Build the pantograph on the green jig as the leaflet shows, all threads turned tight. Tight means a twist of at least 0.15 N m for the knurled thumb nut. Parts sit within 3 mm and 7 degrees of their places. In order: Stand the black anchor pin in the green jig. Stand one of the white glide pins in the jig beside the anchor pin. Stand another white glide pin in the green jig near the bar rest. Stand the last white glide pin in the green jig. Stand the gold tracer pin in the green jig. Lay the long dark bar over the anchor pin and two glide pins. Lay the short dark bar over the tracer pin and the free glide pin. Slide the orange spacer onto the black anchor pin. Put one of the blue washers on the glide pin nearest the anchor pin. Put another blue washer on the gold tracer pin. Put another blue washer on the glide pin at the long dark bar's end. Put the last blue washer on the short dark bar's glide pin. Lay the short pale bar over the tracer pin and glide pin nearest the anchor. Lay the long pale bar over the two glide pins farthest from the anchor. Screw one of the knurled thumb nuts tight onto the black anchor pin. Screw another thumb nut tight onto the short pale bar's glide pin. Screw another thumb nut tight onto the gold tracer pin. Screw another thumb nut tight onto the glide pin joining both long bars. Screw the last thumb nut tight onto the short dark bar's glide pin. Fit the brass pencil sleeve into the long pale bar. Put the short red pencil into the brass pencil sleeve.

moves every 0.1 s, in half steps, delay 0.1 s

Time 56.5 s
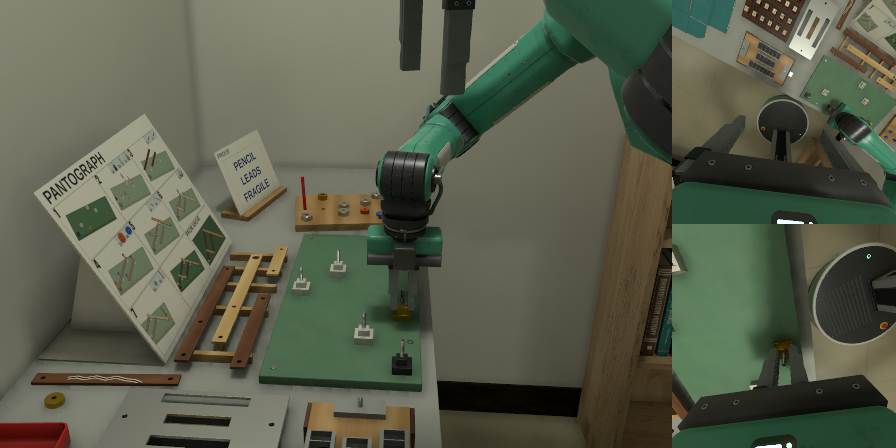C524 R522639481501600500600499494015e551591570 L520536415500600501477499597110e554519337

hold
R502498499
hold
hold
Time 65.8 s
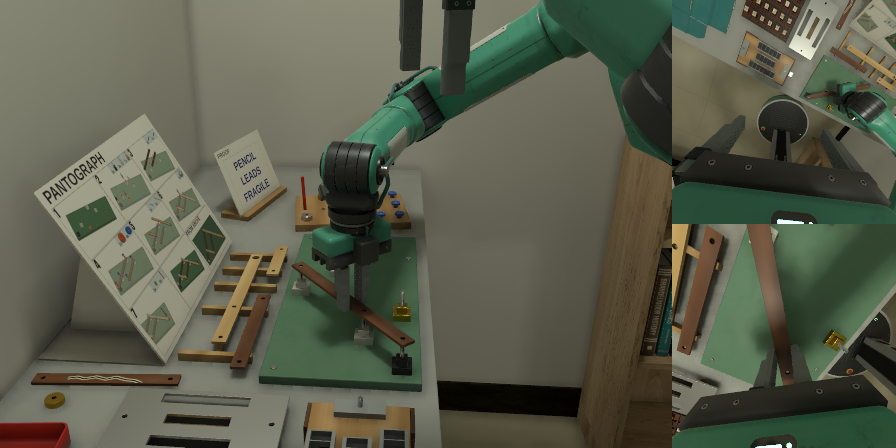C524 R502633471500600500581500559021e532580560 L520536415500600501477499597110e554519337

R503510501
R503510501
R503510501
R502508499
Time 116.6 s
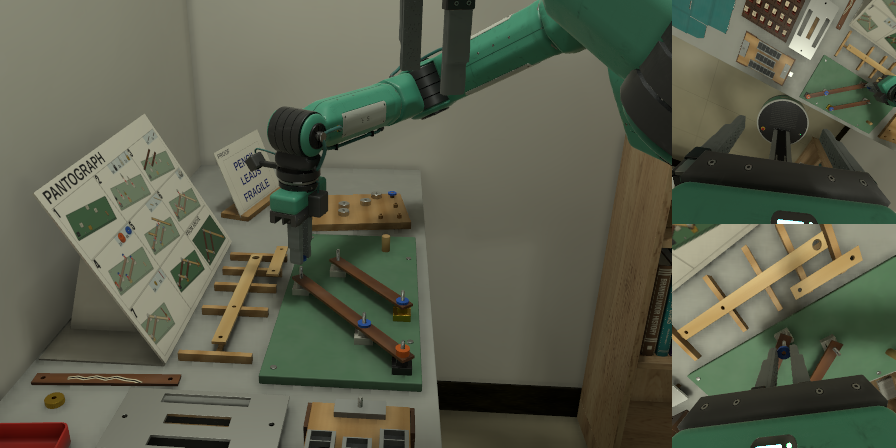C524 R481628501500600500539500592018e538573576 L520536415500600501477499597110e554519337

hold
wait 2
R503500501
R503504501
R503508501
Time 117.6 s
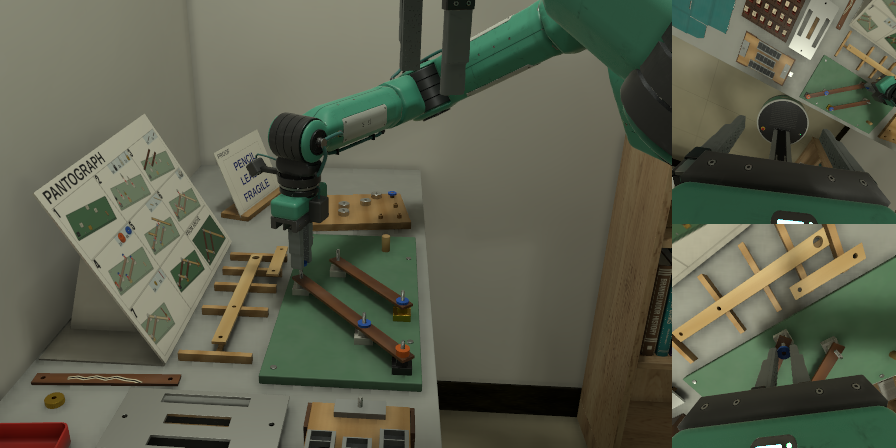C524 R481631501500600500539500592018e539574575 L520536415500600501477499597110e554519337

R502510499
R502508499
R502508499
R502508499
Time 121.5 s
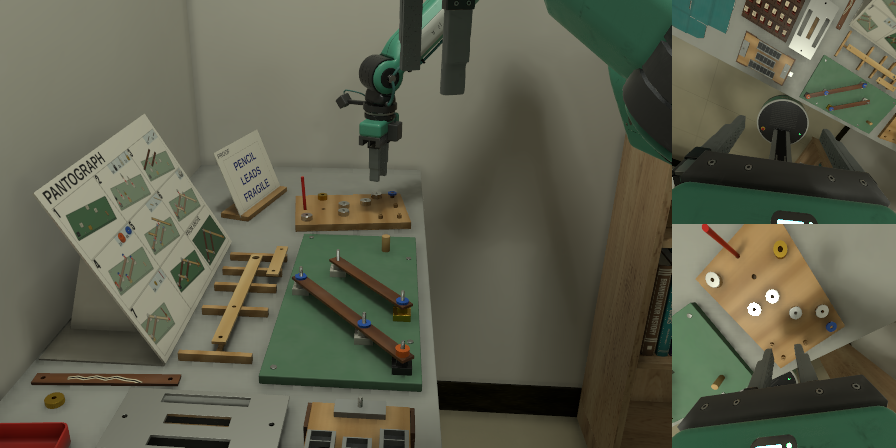C524 R517625592500600499540501592031e583509616 L520536415500600501477499597110e554519337

R538504588
R534512575
R523518549
R512524523
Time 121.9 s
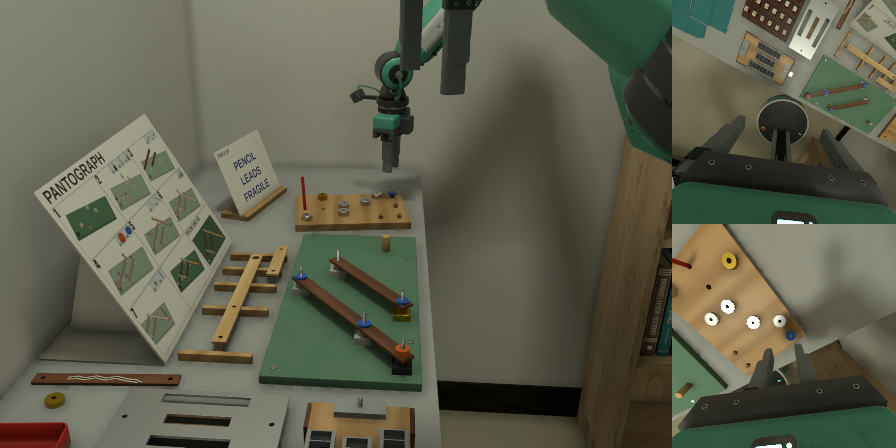C524 R524628610500600499540500592031e586502615 L520536415500600501477499597110e554519337

R506520504
R503510501
hold
hold
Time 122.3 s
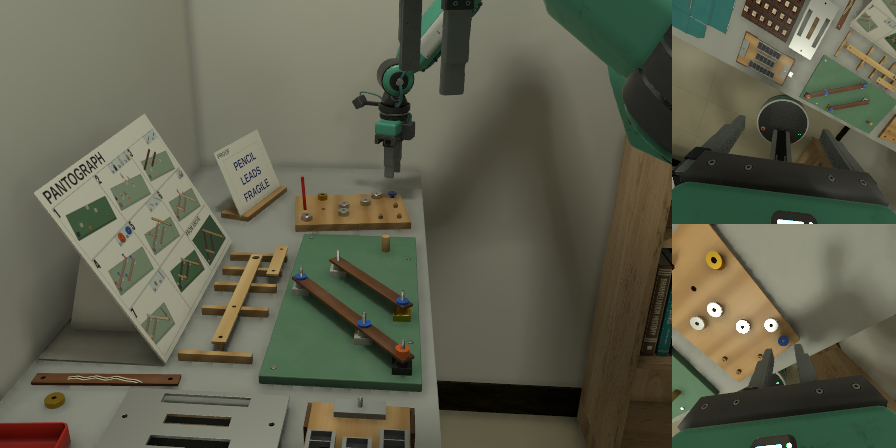C524 R525631611500600500540500592031e585504615 L520536415500600501477499597110e554519337

R503498497
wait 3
R503508497
R503526497
R503538497
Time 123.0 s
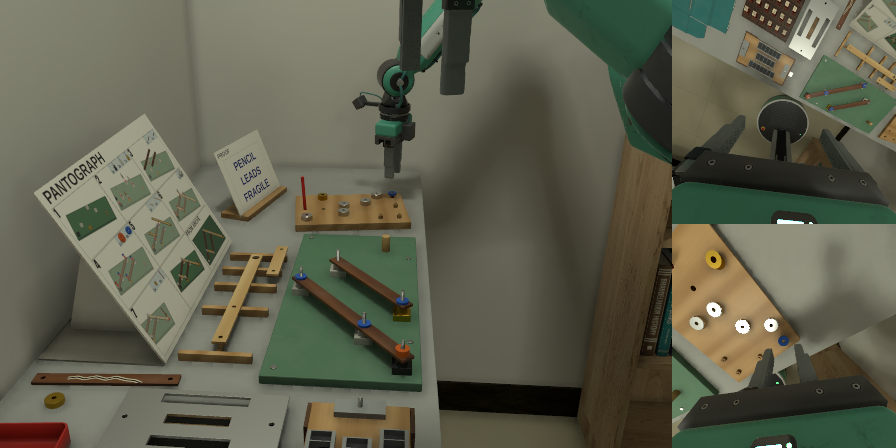C524 R525632611501600500540500592031e584506615 L520536415500600501477499597110e554519337

R502540499
R504536499
R504526499
R504514499
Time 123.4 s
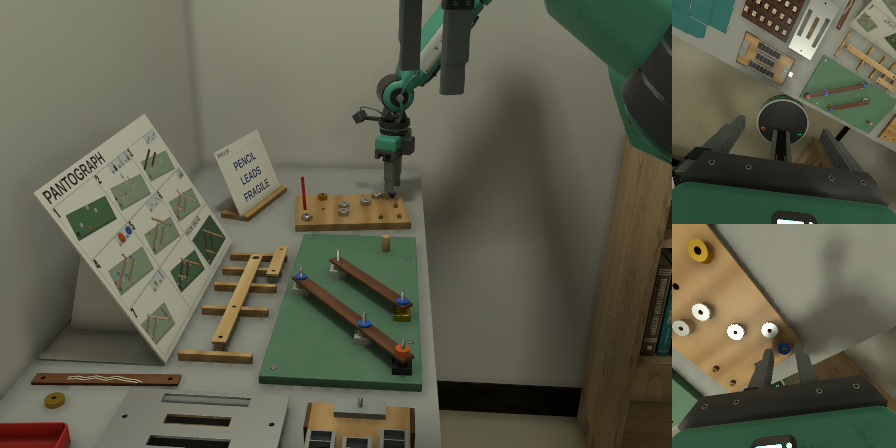C524 R525641611501600499540500592031e582512616 L520536415500600501477499597110e554519337

R502504499
R501502497501500502500
hold
hold
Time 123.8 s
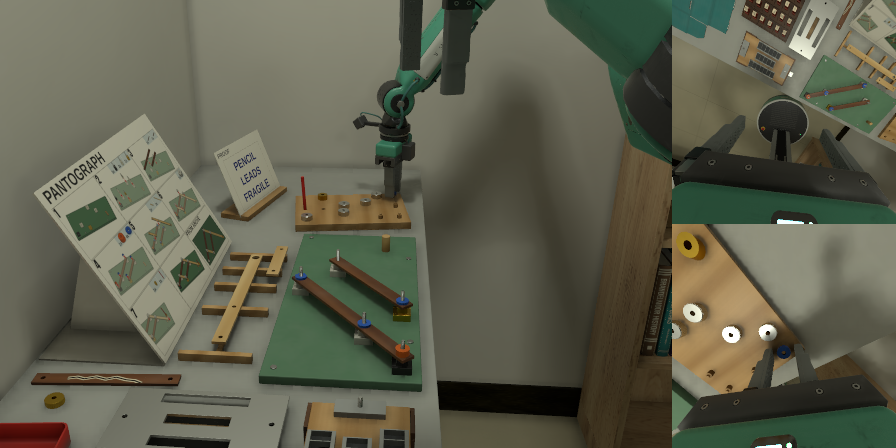C524 R525643611500600500540500592031e582512616 L520536415500600501477499597110e554519337

hold
R502496499500500500469
hold
hold
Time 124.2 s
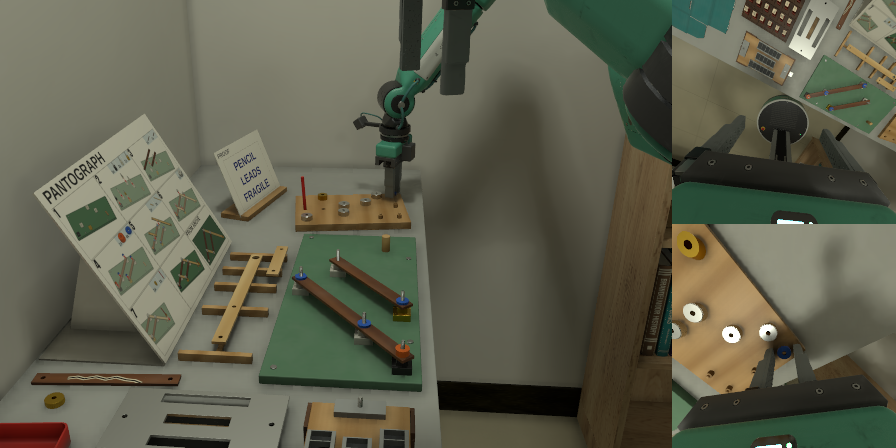C524 R525642611500600500540500592018e582512616 L520536415500600501477499597110e554519337

hold
R502492499
R502474499
R499452492
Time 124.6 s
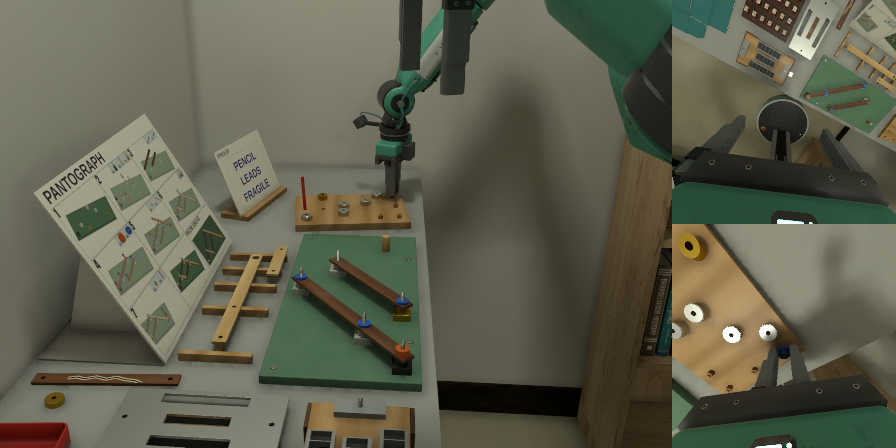C524 R525642611500600500540500592018e582512616 L520536415500600501477499597110e554519337

R492434471
R485432444
R476448417
R470468400
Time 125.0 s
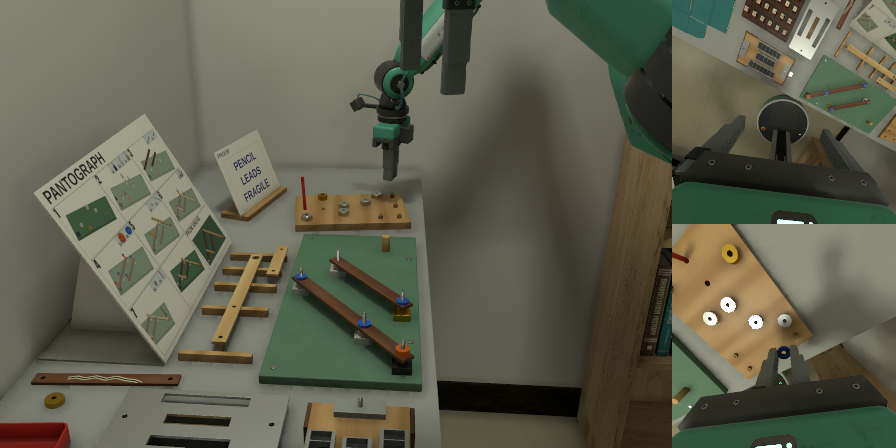C524 R523629603500600500540500592018e584505615 L520536415500600501477499597110e554519337

R468484393
R467490391
R467494391
R467494391
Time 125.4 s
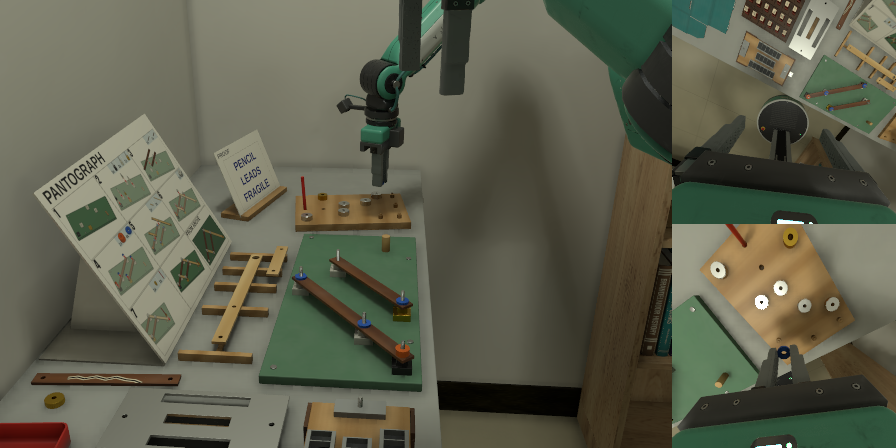C524 R515626578500600500540500592018e580515616 L520536415500600500477499597110e554519337

R467494391
R469494390
R469492390
R468492393
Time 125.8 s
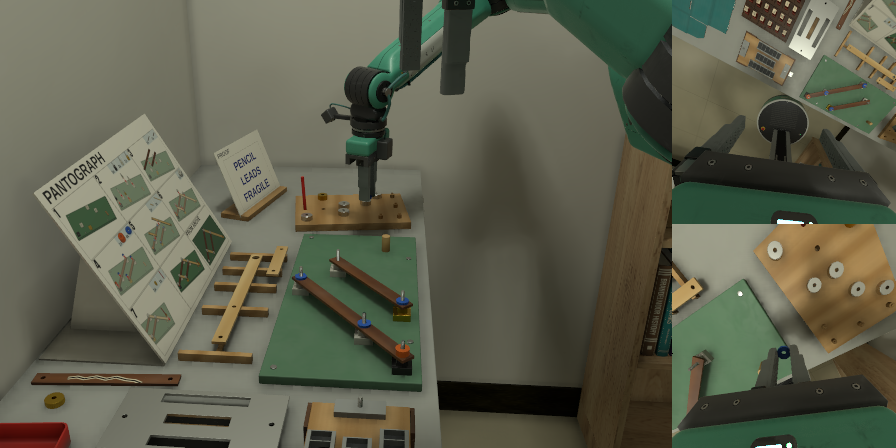C524 R509625558500600500540500592018e575529614 L520536415500600500477499597110e554519337

R467494391
R467494391
R469496390
R471500396
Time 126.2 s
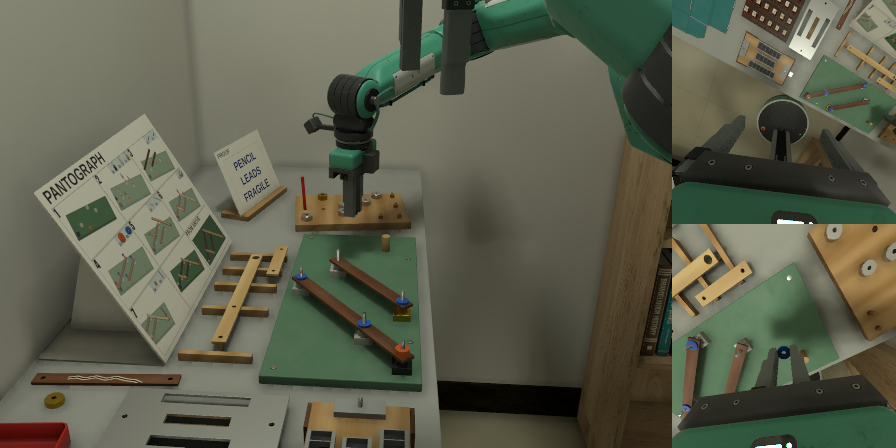C524 R502623536500600500539500592018e565550607 L520536415500600500477499597110e554519337

R473506408
R479512425498500501500
R489520455
R498524482
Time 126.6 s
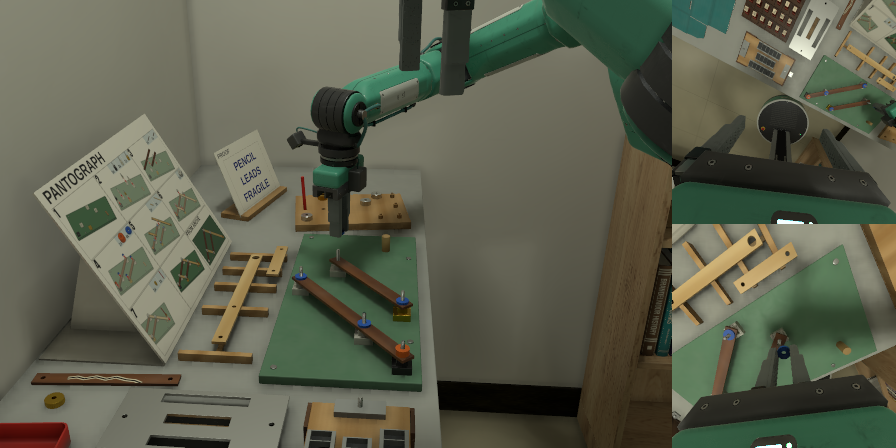C524 R496625518500600500539500592018e553565594 L520536415500600501477499597110e554519337

R501516497
R502506499
hold
hold
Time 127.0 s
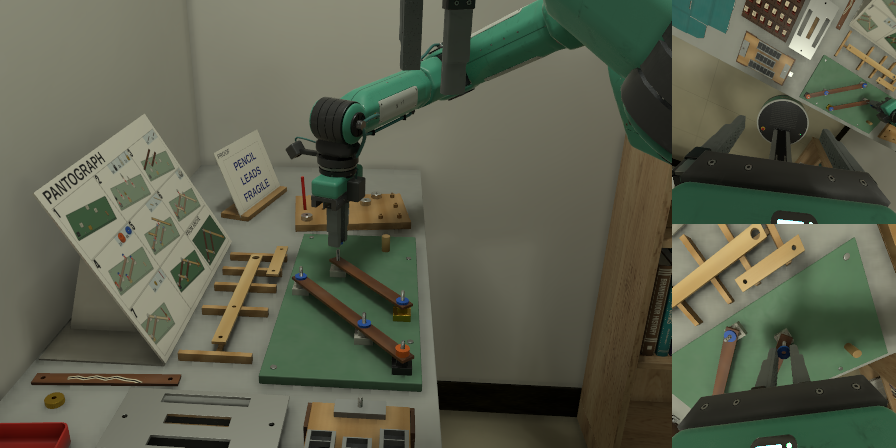C524 R496628517500600500539500592018e553568592 L520536415500600501477499597110e554519337

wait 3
R502500499
R504504499
R504508499
R504508499
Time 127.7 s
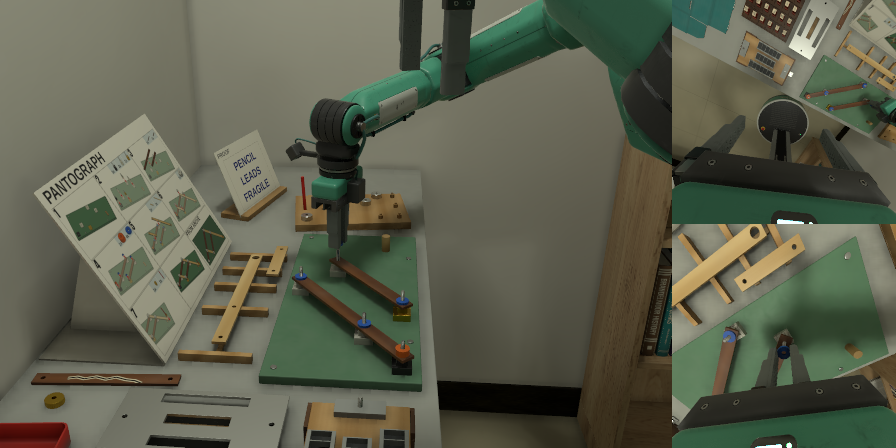C524 R496629517500600500539500592018e553568592 L520536415500600501477499597110e554519337

R504508499
R504508499
R502510499
R502510499
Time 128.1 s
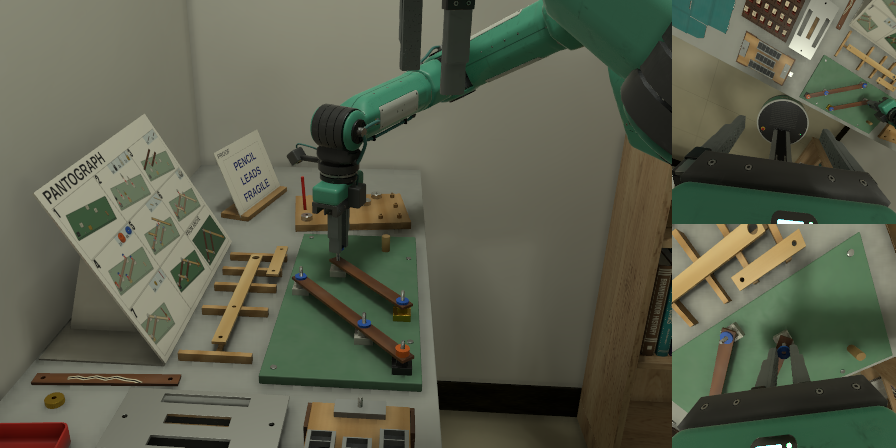C524 R496632517500600500539500592018e553569592 L520536415500600501477499597110e554519337

R502508499
R502508499
R502508499
R502510499
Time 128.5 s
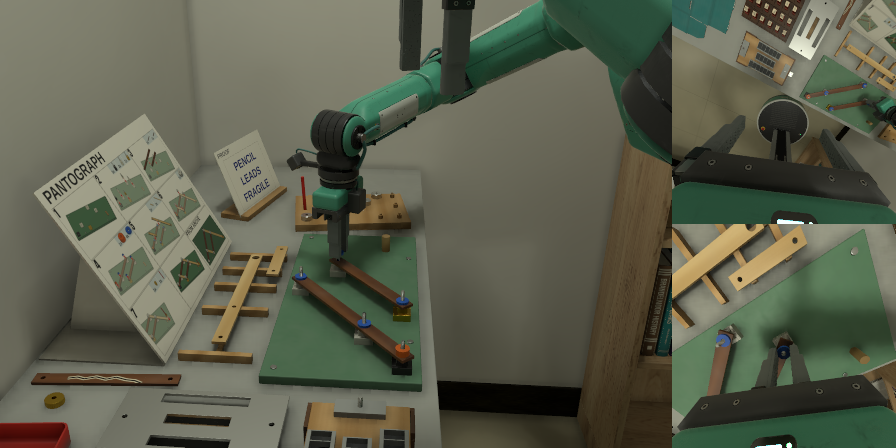C524 R496634517500600500539500592018e553569592 L520536415500600501477499597110e554519337

R502508499
R501508497
R501508497
hold
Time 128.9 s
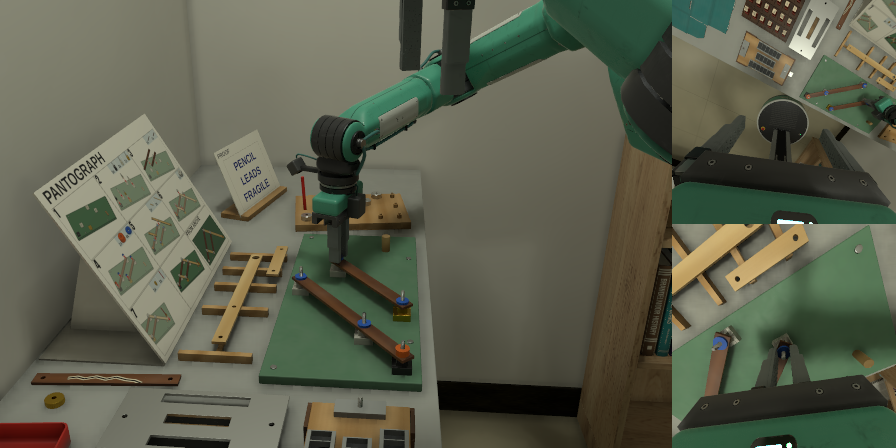C524 R496636517500600500539500592018e553570592 L520536415500600501477499597110e554519337

R504500499
hold
hold
R502498499502500499513
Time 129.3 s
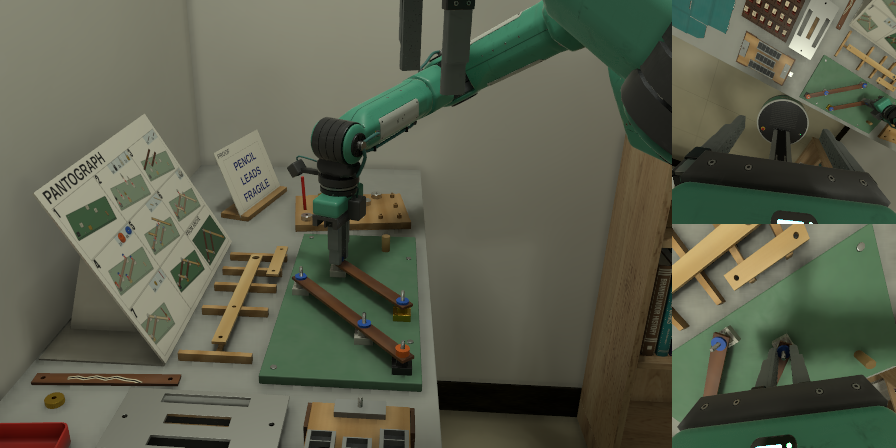C524 R496637517500600500539500592017e554570591 L520536415500600501477499597110e554519337

hold
R502498499500500500500
hold
hold
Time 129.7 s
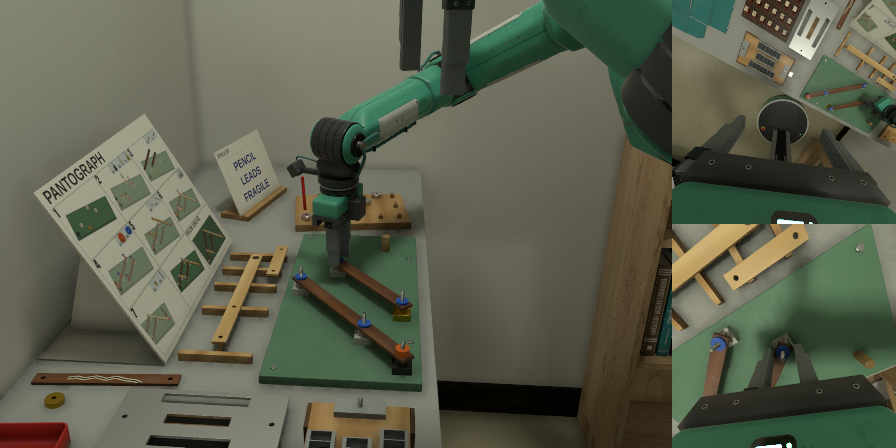C524 R496637517500600500539500592031e553571591 L520536415500600501477499597110e554519337

hold
R502496499
R498486501500504500500
R494472502500510500500
R487470504501518502500
R478476510501528502500
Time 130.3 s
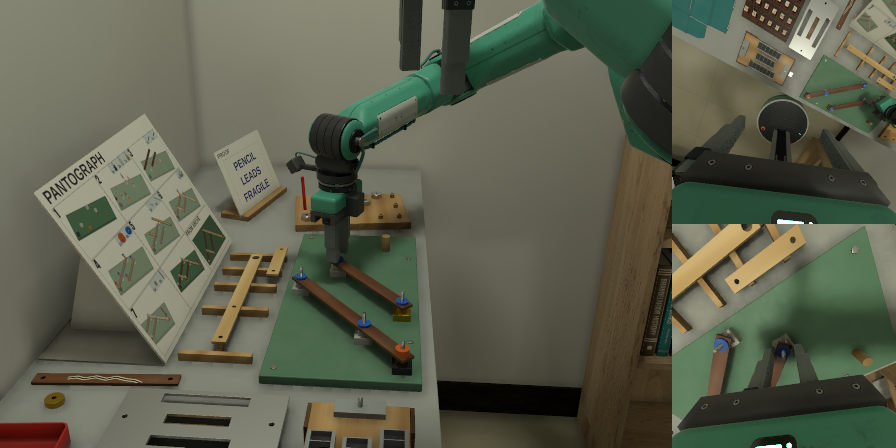C524 R495633518500600500544500590030e553569592 L520536415500600501477499597110e554519337

R472486512500534500500
R470488512500538500500
R472492512500538500500
R473492513500538500500
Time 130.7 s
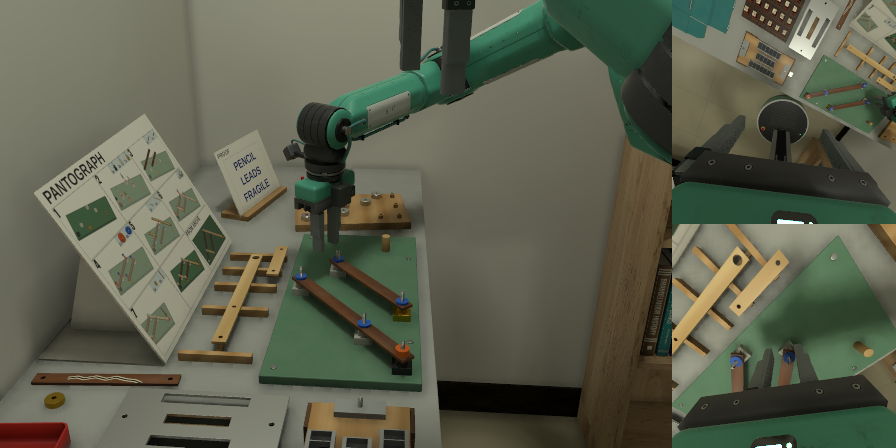C524 R489631520500600500565500576030e551570590 L520536415500600501477499597110e554519337

R473492513501536502500
R471492514501536502500
R470494512500538500500
R472494512500538500500
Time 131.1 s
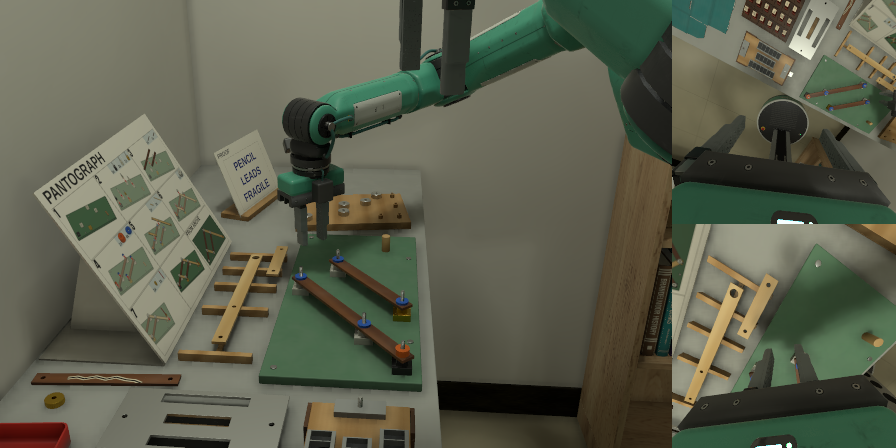C524 R483630523500600500581500559030e550570589 L520536415500600501477499597110e554519337

R472496512501538502500
R473496513501536502500
R473496513500536500500
R471498514500536500500
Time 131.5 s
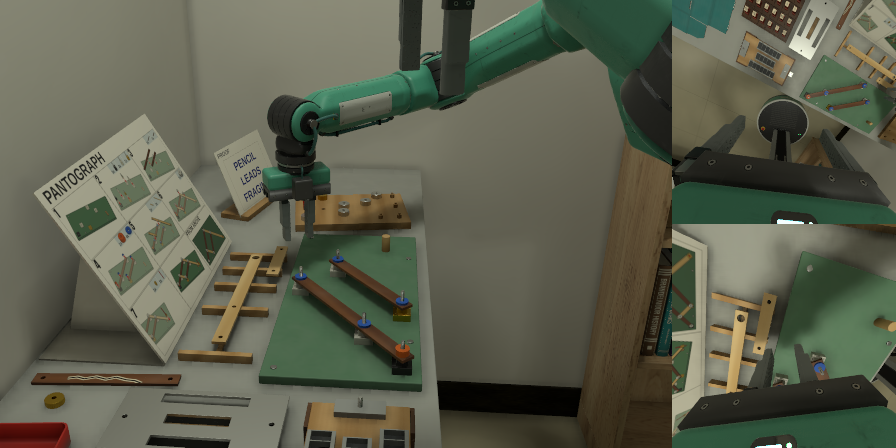C524 R477629526500600500594500535030e549572587 L520536415500600501477499597110e554519337

R472500512501536502500
R472502512501536502500
R477504512501532502500
R480508511501526502500
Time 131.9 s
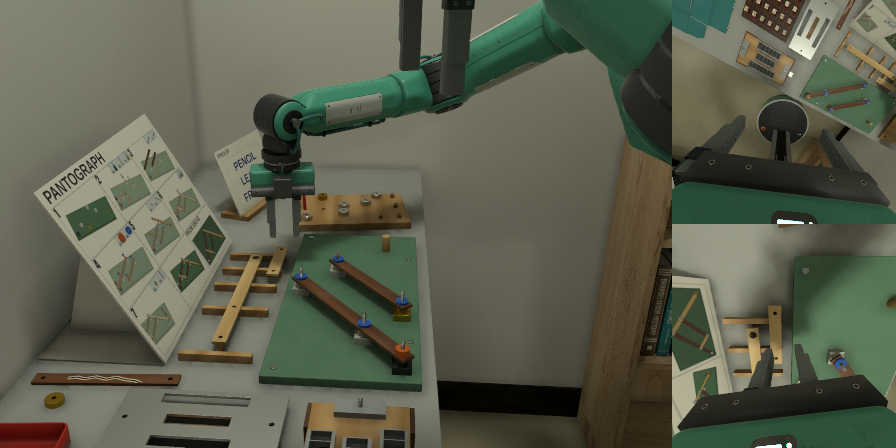C524 R471630529500600500600500509030e547573584 L520536415500600501477499597110e554519337

R489516506500518500500
R496520501
R500516500502502499500
R502506499
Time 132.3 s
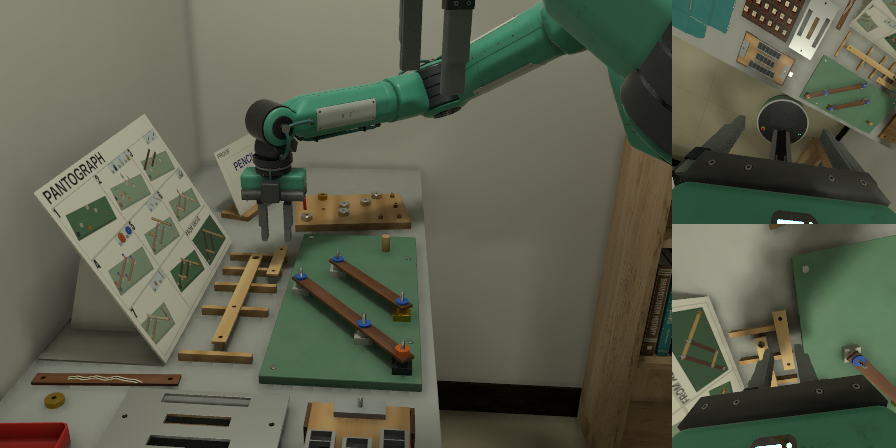C524 R467633530500600500600500495030e546574582 L520536415500600501477499597110e554519337

R502500499501500502500
hold
R504498499
hold
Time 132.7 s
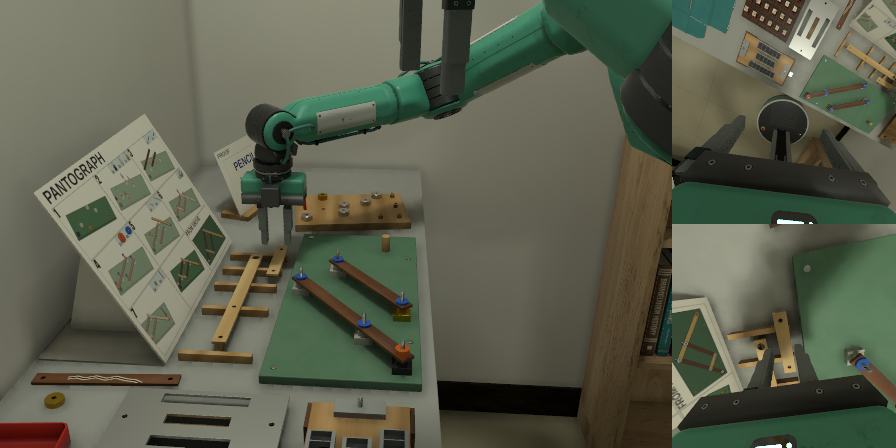C524 R467634530500600500600500495030e546575582 L520536415500600501477499597110e554519337

hold
hold
R501504497
R503518497
R504528499500502500500
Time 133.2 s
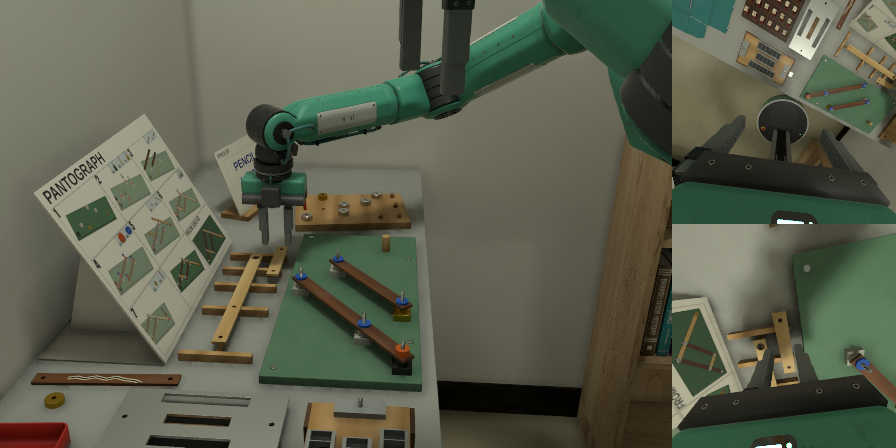C524 R467635530500600500600500495030e546575582 L520536415500600501477499597110e554519337

R504532499
R504528499
R504522499
R503514501
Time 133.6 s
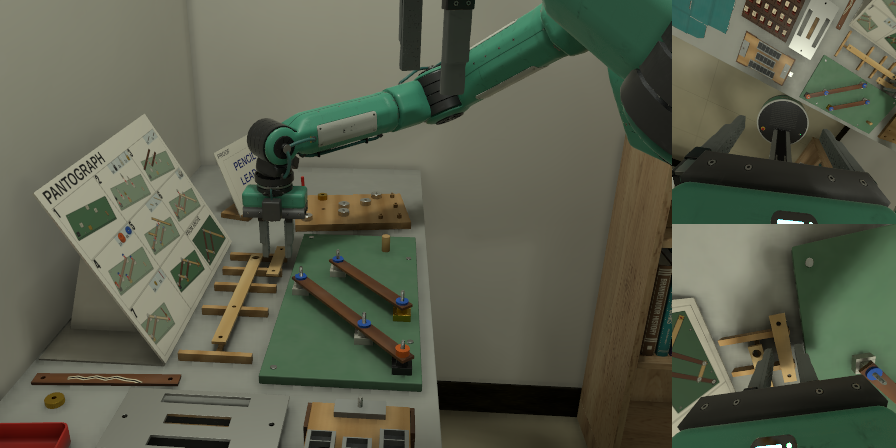C524 R468641530500600500600500494030e546577581 L520536415500600501477499597110e554519337

R502508499
hold
hold
hold
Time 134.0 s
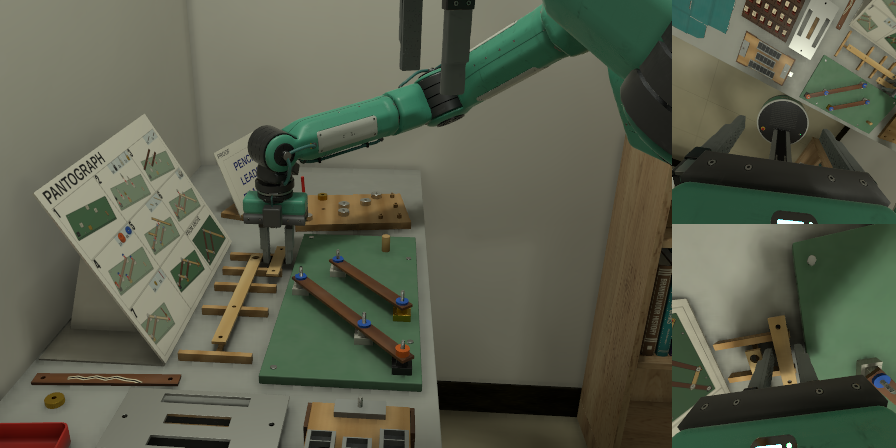C524 R468644530500600500600500494030e547578580 L520536415500600501477499597110e554519337

hold
R502498499500500500469
hold
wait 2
R503488497
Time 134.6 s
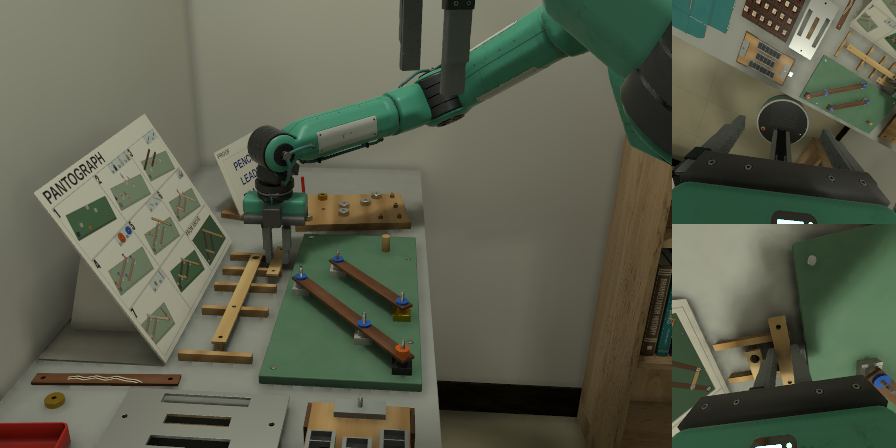C524 R467644530500600500600500494021e547578580 L520536415500600501477499597110e554519337

R505466496
R511442488500504500500
R524426471500510500500
R540426449500516500500
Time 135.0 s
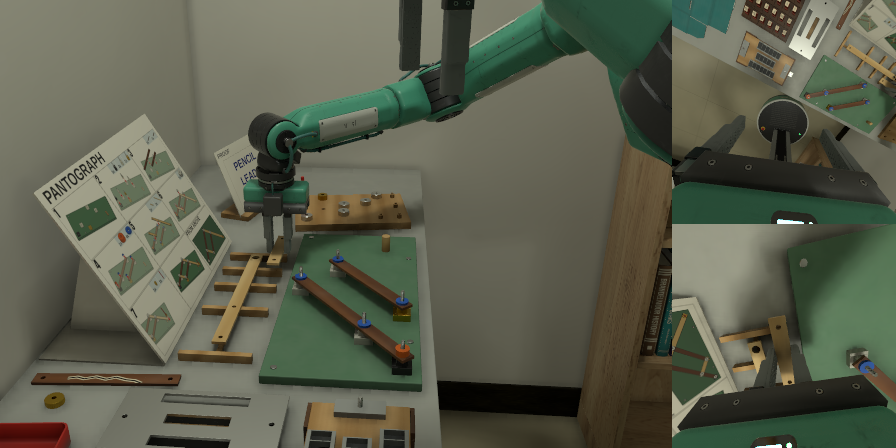C524 R469636528500600500600500492021e546576582 L520536415500600501477499597110e554519337

R557440430500522500500
R565462419500526500500
R572480412500528500500
R574488412500530500500
